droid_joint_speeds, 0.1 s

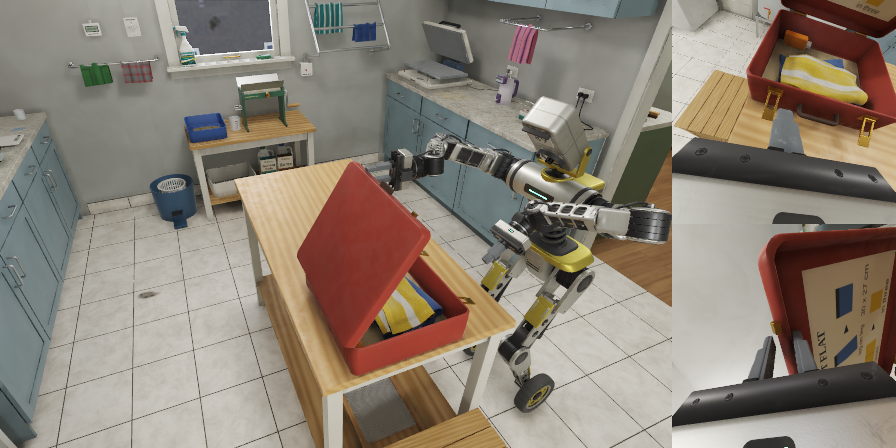R joints 113 16 -95 63 25 -56 -12, 729 -113 1284, 99 -13 1, 1 0 -100, 26. L joints 129 38 -117 138 53 -76 -73, 444 119 1036, 82 -1 -58, -1 -100 0, 0. Torso joints 360. Base. Camera 1292 772 1818, -38 -74 -56, -89 46 -1

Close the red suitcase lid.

[-0.04, -0.18, 0.04, -0.18, 0.00, 0.08, -0.01, 0.77, 0.04, 0.04, 0.01, 0.04, 0.03, -0.01, -0.02, 1.00, 0.000, -0.008, 0.000, -0.08]
